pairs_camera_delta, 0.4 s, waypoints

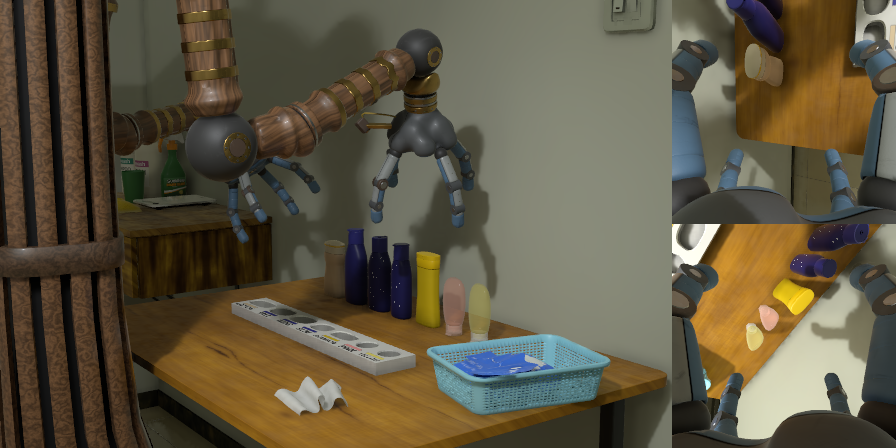R 164 -49 1780, 7 88 47, 85 -30 43, 188, tips 0 -104 179, 104 0 179, 0 104 179, -104 0 179. L -133 -28 2163, 54 84 -9, -29 9 -95, 188, tips 0 104 179, 104 0 179, 0 -104 179, -104 0 179. Camera 495, -1 -99 -15

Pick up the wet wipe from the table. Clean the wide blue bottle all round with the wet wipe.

R: position x=-20 y=+13 z=-37 rotation rx=+1.4 ry=+5.0 rz=+4.0 grip=-27 thumb thumb_x=+0 thumb_y=+11 thumb_z=+0 index index_x=-18 index_y=+0 index_z=+0 middle middle_x=+0 middle_y=-18 middle_z=+0 ring ring_x=+18 ring_y=+0 ring_z=+0 | L: position x=+17 y=-7 z=-14 rotation rx=-0.2 ry=+0.0 rz=-0.4 grip=-28 thumb thumb_x=+0 thumb_y=-12 thumb_z=+0 index index_x=-18 index_y=+0 index_z=+0 middle middle_x=+0 middle_y=+18 middle_z=+0 ring ring_x=+18 ring_y=+0 ring_z=+0
